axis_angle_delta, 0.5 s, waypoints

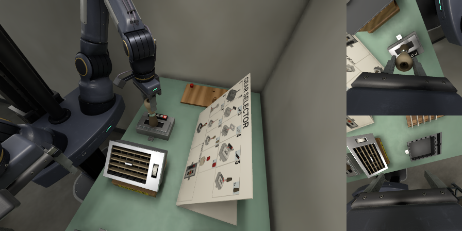R 380 -221 284, 0 0 -100, 0 -100 0, 110. L 353 157 172, 0 -1 -100, -90 43 0, 44. Base. Camera 633 -181 592, -31 58 -75, 89 45 -2

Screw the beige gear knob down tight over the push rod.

right position: 0.0 0.1 0.0; rotation: -0.73 -0.69 -0.01 0.1
left position: 0.0 0.4 0.0; rotation: 0.31 -0.72 0.62 0.6; gripper: 5.4
base: 0.0 0.0 0.0
